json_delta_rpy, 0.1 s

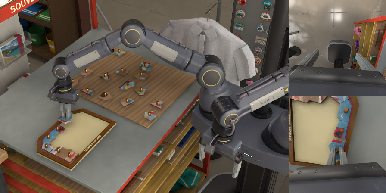R 441 -654 60, 10 3 -99, 37 -93 1, 11. L 441 66 236, 0 0 -100, 0 -100 0, 110. Base. Camera 1308 476 1281, -60 -49 -63, -62 78 -1

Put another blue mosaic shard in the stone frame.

{"right": {"position": {"x": 0.7, "y": 0.3, "z": -5.3}, "grip": 0.00}}
